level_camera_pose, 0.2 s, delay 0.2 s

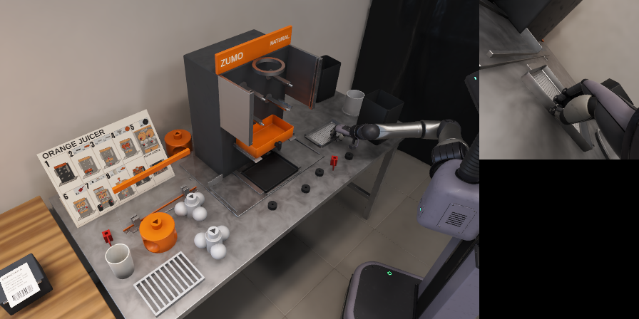R 435 1037 1270, -25 93 28, -62 -37 69, 0, tips 14 35 103, 19 45 105, 4 44 105, -10 45 101. Base. Camera 1775, 0 68 74, 100 0 0
R609759568475593528438463569000t500500500i500500500m500500500r500500500 B500500500

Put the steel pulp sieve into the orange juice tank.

R609753568475593528438463569000t505534476i497475485m501485492r501495498
